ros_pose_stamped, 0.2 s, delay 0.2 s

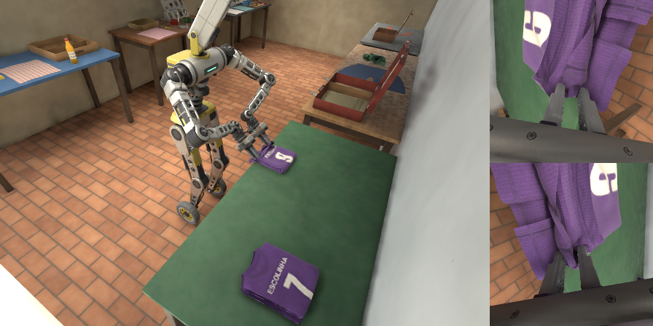R 448 -56 827, 77 0 -64, 64 0 77, 18. L 446 92 827, 76 1 -65, -65 0 -76, 19. Base. Camera 912 -1041 1752, -35 65 -67, 85 52 5
right_pose: {position: {x: 0.4476, y: -0.0564, z: 0.8274}, orientation: {x: 0.639, y: 0.641, z: 0.300, w: 0.301}}
right_gripper: {position: 0.0185}
left_pose: {position: {x: 0.4459, y: 0.0924, z: 0.8271}, orientation: {x: -0.644, y: 0.639, z: -0.296, w: 0.299}}
left_gripper: {position: 0.0187}
base: {forward: 0.0000, left: 0.0000, turn_left: 0.000}

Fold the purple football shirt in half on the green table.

right_pose: {position: {x: 0.4348, y: -0.0564, z: 0.8306}, orientation: {x: 0.631, y: 0.634, z: 0.316, w: 0.317}}
right_gripper: {position: 0.0186}
left_pose: {position: {x: 0.4329, y: 0.0918, z: 0.8293}, orientation: {x: -0.637, y: 0.632, z: -0.312, w: 0.314}}
left_gripper: {position: 0.0189}
base: {forward: 0.0001, left: 0.0000, turn_left: 0.000}
